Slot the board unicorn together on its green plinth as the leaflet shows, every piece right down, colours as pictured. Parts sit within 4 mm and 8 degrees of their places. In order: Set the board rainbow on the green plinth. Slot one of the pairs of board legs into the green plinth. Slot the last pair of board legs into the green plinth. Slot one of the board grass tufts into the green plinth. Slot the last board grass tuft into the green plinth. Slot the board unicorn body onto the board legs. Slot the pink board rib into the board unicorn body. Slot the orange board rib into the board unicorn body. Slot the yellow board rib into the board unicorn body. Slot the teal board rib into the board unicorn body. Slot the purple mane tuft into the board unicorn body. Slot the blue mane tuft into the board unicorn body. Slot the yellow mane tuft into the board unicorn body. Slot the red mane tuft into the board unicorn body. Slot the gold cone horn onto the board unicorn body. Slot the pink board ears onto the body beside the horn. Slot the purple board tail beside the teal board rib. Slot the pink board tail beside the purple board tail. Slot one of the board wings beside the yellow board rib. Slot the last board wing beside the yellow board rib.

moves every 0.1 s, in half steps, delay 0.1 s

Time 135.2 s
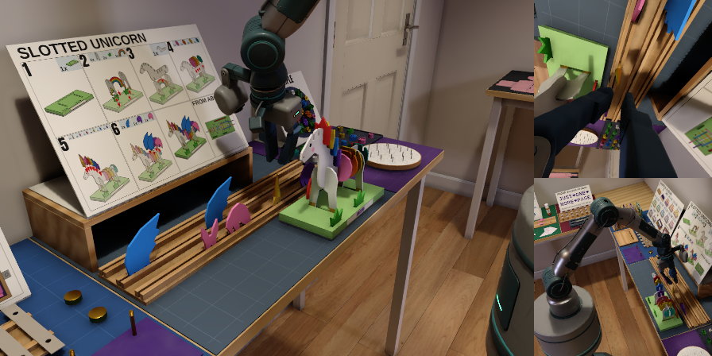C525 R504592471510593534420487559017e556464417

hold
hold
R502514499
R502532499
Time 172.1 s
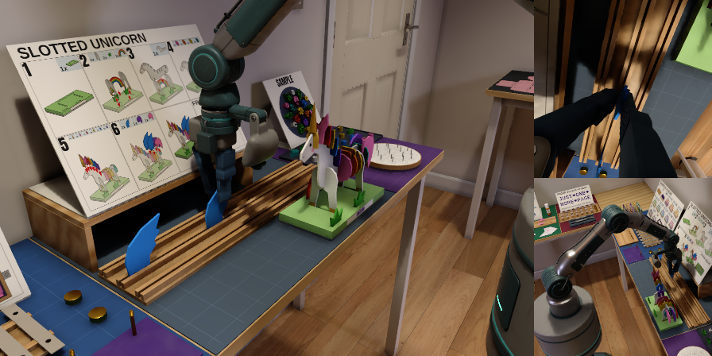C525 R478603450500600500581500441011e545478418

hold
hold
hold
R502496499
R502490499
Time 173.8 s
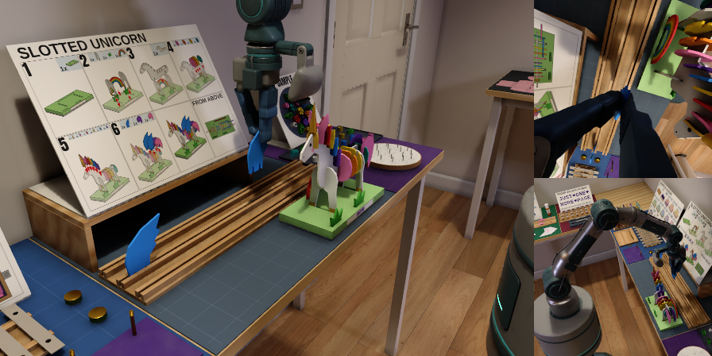C525 R503577471500600499581500442004e566459423

R608460557
R614456538500500497500
R619454520
R620454504
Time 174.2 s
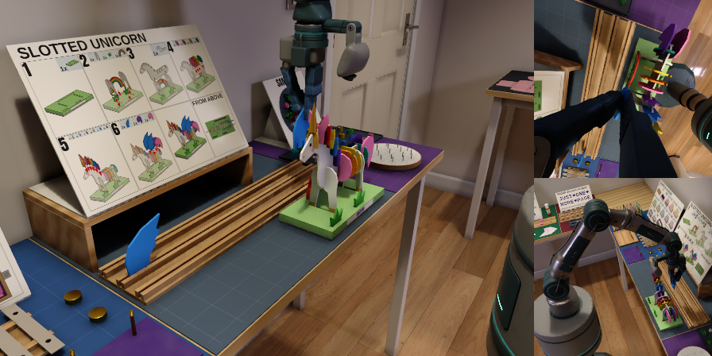C525 R527569480500600499581499442004e581450424

R616460492
R596486489
R572516490499500496500
R541538495
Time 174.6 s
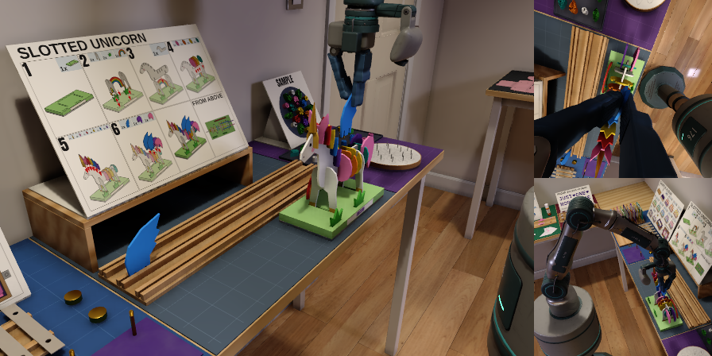C525 R547566479501600499581499442004e592443420

R519542496
R506526495
R502506496
hold
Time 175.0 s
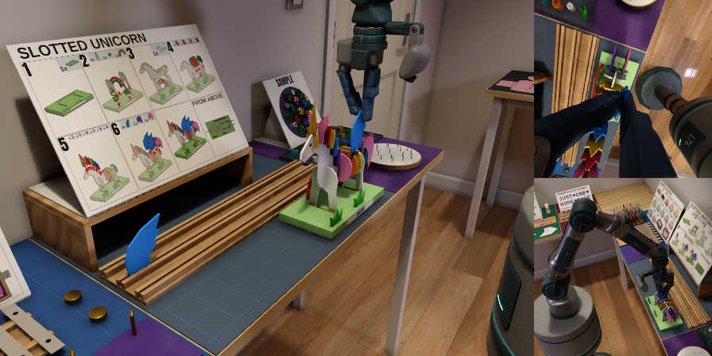C525 R550572479502600499581498442004e591445422

hold
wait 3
R499498496
hold
hold
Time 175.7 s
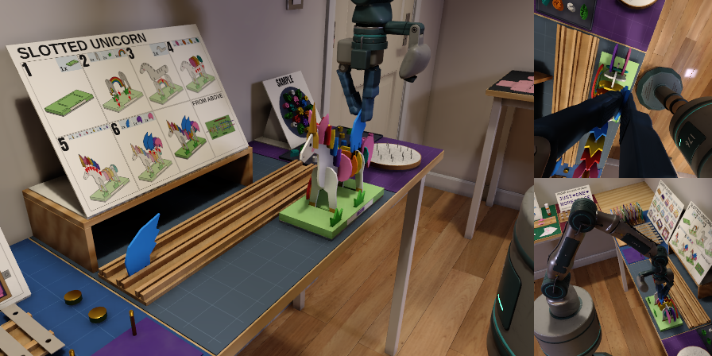C525 R549572479502600499581498442004e591445422

hold
R503498498498502501500
R502504499500504503500
R500518497
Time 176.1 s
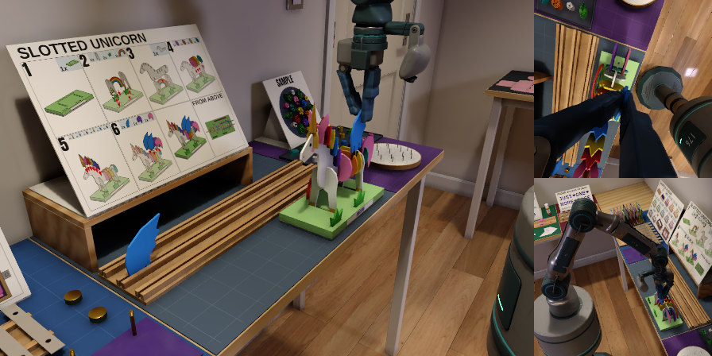C525 R550573479501600498580498441004e591445422

R502532496
R500534497
R500526497
R500514497
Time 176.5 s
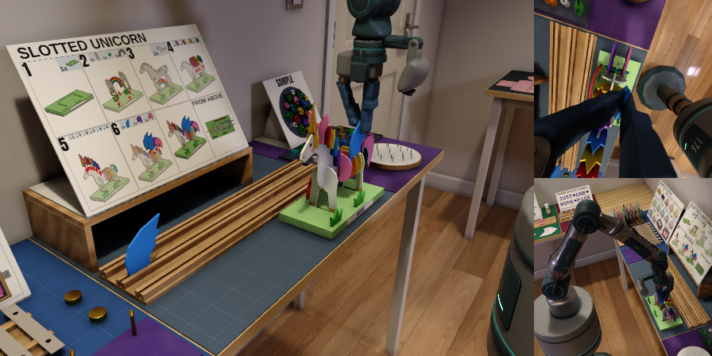C525 R549580479501600498580498440004e589447426

hold
hold
hold
hold
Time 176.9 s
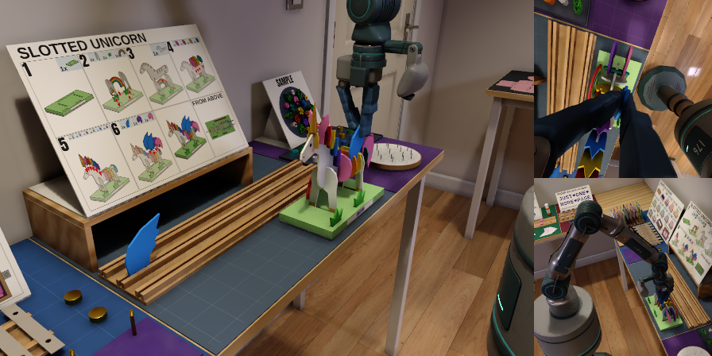C525 R550580479501600499580499440004e589448426

hold
R502496496500500500510
R502496496500500500505
hold
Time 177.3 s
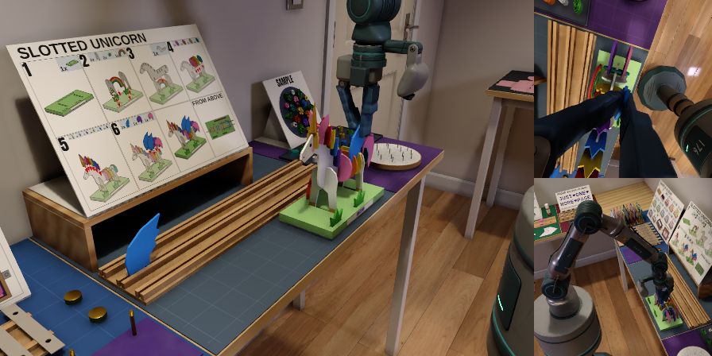C525 R550580478501600498580499440011e589448426

hold
hold
hold
R502494499
R503480498
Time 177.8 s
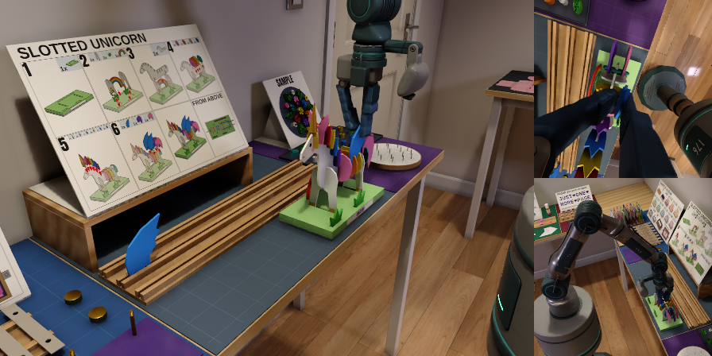C525 R550580478501600498580498440011e589447426

R502464496
R502446496
R496442495
R484458495
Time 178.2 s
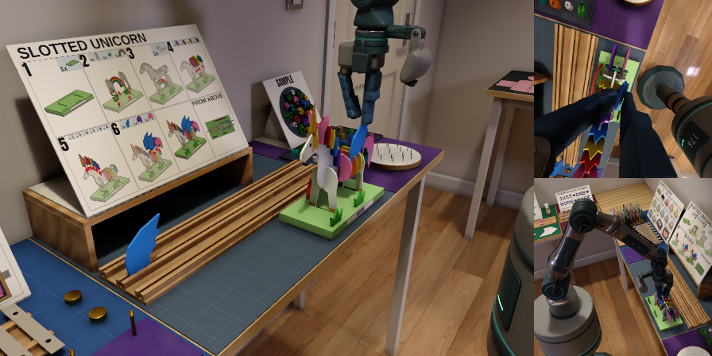C525 R550571478501600499580499440011e592444421

R460482490
R425502484
R396512478
R379516473
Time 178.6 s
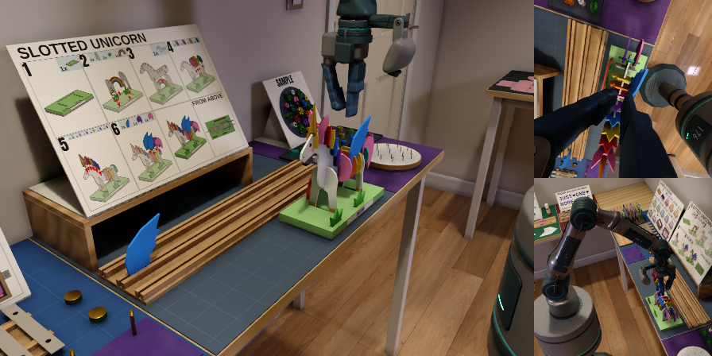C525 R535570476501600499580498440011e585447421

R375516467
R376514456
R382512444
R388512432501500504500
